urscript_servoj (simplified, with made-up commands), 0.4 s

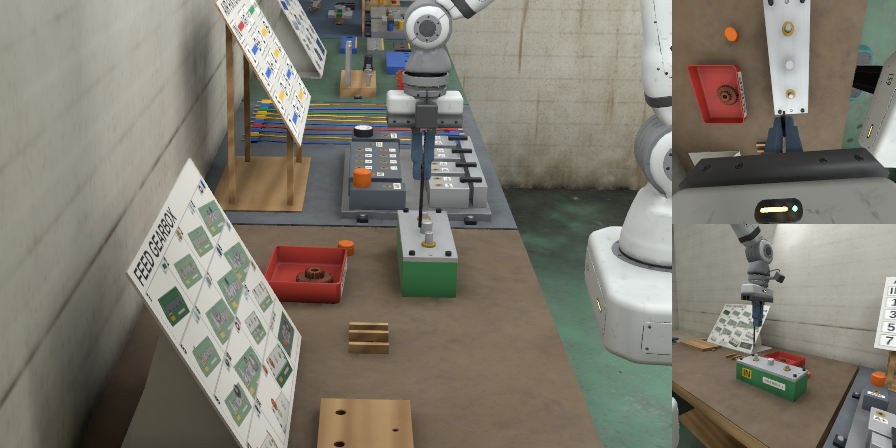R joints -1 5 125 0 49 85, 440 9 193, 0 0 -100, -99 -11 0, 4. Torso joints 525. Base. Camera 408 1660 672, 9 -94 -33, -99 -10 1
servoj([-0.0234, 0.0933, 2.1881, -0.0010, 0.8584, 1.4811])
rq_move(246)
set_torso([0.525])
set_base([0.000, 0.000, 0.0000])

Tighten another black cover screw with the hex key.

servoj([0.0832, 0.0710, 2.2018, -0.0026, 0.8730, 0.5119])
rq_move(254)
